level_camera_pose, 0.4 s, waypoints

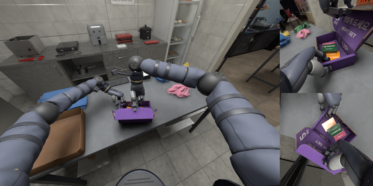R -25 393 283, 5 54 -84, -4 84 53, 0, tips 16 38 123, 25 50 125, 5 51 125, -10 43 56, -22 42 51. L -138 527 410, 16 90 -41, -98 13 -12, 3, tips 18 -37 124, 28 -54 126, 10 -55 125, -10 -43 56, -22 -42 51. Base. Camera 1417, 0 70 72, 100 0 0
R494598321505554416496584553000t500500500i500500500m500500500r500500500l500500500 L465632353516590459402513488003t500500500i500500500m500500500r500500500l500500500 B500500500

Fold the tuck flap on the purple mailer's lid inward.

R494599321505553416496585553000t500531485i496489495m500489494 L465634353516590460402512488000t501466483i493517493m495516491l501501500
